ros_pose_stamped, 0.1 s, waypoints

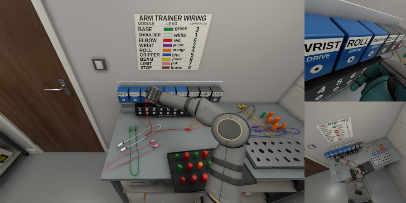R 578 88 173, 31 16 -94, 45 -89 0, 13, tips 13 21 104, 13 58 105, 5 36 62. Base. Camera 25 158 667, 77 -1 -63, -1 -100 0
pose: {position: {x: 0.5782, y: 0.0876, z: 0.1727}, orientation: {x: -0.957, y: -0.229, z: -0.173, w: 0.042}}
gripper: {position: 0.0132}
thumb: {thumb_x: 0.0130, thumb_y: 0.0213, thumb_z: 0.1040}
index: {index_x: 0.0129, index_y: 0.0580, index_z: 0.1053}
middle: {middle_x: 0.0052, middle_y: 0.0362, middle_z: 0.0624}
base: {forward: 0.0000, left: 0.0000, turn_left: 0.000}

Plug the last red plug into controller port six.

pose: {position: {x: 0.5528, y: -0.0211, z: 0.0957}, orientation: {x: -0.852, y: -0.513, z: 0.091, w: -0.055}}
gripper: {position: 0.0139}
thumb: {thumb_x: 0.0130, thumb_y: 0.0211, thumb_z: 0.1041}
index: {index_x: 0.0128, index_y: 0.0580, index_z: 0.1053}
base: {forward: -0.0002, left: -0.0005, turn_left: 0.000}
